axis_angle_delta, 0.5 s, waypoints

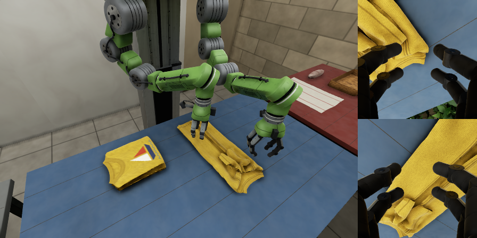R 400 -53 106, 5 0 -100, -65 76 -4, 38, tips 19 -27 146, 18 27 147, -18 27 147, -18 -27 147. L 601 102 104, 12 -1 -99, 59 80 7, 38, tips 18 27 147, 18 -27 147, -18 -27 147, -18 27 147. Base. Camera 762 -388 612, -63 40 -67, 51 86 2

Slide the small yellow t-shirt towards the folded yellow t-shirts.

right position: 13.8 -2.2 0.0; rotation: -0.06 -0.02 1.00 33.8; gripper: 4.1; thumb: 0.0 -0.2 0.0; index: 0.0 0.2 0.0; middle: 0.0 0.1 0.0; ring: 0.0 -0.2 0.0
left position: 1.2 3.1 0.0; rotation: 0.11 0.06 -0.99 32.9; gripper: 4.1; thumb: 0.0 0.2 0.0; index: 0.0 -0.2 0.0; middle: 0.0 -0.2 0.0; ring: 0.0 0.2 0.0
base: 0.0 0.0 0.0
